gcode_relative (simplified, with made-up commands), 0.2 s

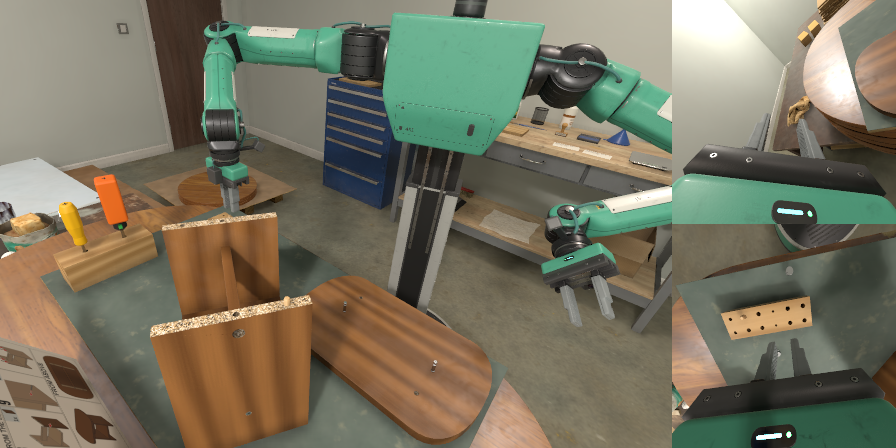R 409 -455 318, -1 1 -100, 31 95 0, 21. L 482 342 352, 94 17 -29, -13 -61 -78, 40. Base. Camera 1054 76 772, -80 -29 -53, -38 92 6

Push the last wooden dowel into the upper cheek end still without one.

T1 G91 G1 X-26.7 Y-27.0 Z-22.5 A0.1 B0.0 C-0.5 S20.5
